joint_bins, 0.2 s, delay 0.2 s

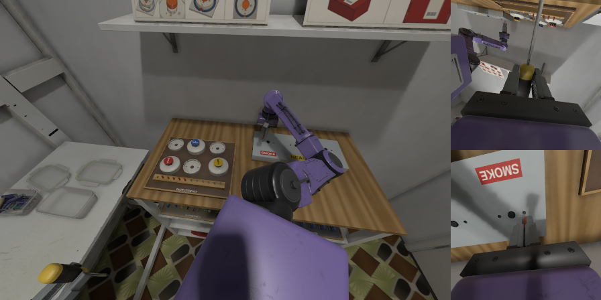R joints 127 135 73 97 -67 -130 82, 177 -691 88, 0 0 -100, 95 31 0, 7. L joints 79 73 76 122 14 -47 -103, 397 81 193, 0 -100 -6, 100 0 0, 29. Torso joints 803. Base. Head -62 49. Camera 86 -69 646, 30 -58 -76, -89 -46 0

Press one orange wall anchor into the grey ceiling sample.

125 132 130 134 129 128 130 0 128 128 128 128 128 128 128 0 128 128 128 128 128 128
